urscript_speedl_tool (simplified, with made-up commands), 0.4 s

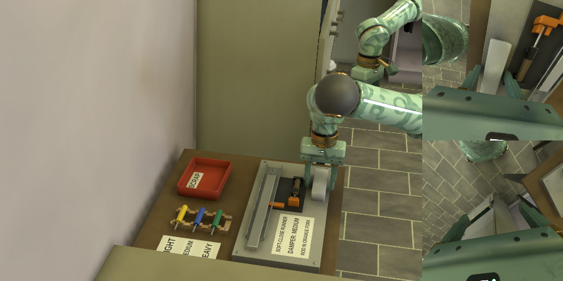R 450 832 1834, 0 100 0, -65 0 -76, 110. L 299 946 1579, 0 100 -1, -98 0 21, 53. Base. Camera 981, 1 46 89, 100 -2 0

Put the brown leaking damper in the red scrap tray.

right: speedl(in_tool([0.000, 0.000, 0.000, 0.00, 0.00, 0.00]), a=5)
right: rq_move(0)
left: speedl(in_tool([0.015, 0.022, -0.078, 0.00, 0.00, 0.00]), a=5)
left: rq_move(182)
set_base([0.000, 0.000, 0.000])
